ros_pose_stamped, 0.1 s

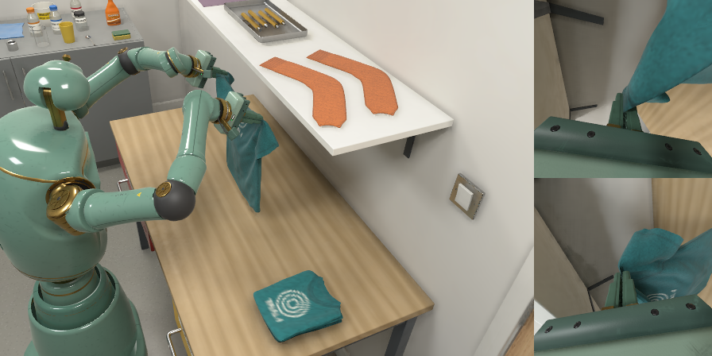R 629 -151 421, 88 17 -45, -45 0 -89, 2. L 637 171 409, 86 26 -45, -46 -1 -89, 3. Base. Camera 163 -1237 1142, 33 71 -62, 92 -40 3
right_pose: {position: {x: 0.6293, y: -0.1510, z: 0.4215}, orientation: {x: -0.633, y: 0.568, z: -0.315, w: 0.421}}
right_gripper: {position: 0.0022}
left_pose: {position: {x: 0.6368, y: 0.1711, z: 0.4094}, orientation: {x: -0.650, y: 0.549, z: -0.287, w: 0.440}}
left_gripper: {position: 0.0025}
base: {forward: 0.0000, left: 0.0000, turn_left: 0.000}

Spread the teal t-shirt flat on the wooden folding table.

right_pose: {position: {x: 0.6787, y: -0.1499, z: 0.4191}, orientation: {x: -0.625, y: 0.556, z: -0.330, w: 0.437}}
right_gripper: {position: 0.0019}
left_pose: {position: {x: 0.6867, y: 0.1722, z: 0.4061}, orientation: {x: -0.637, y: 0.538, z: -0.308, w: 0.458}}
left_gripper: {position: 0.0000}
base: {forward: -0.0002, left: 0.0000, turn_left: 0.000}
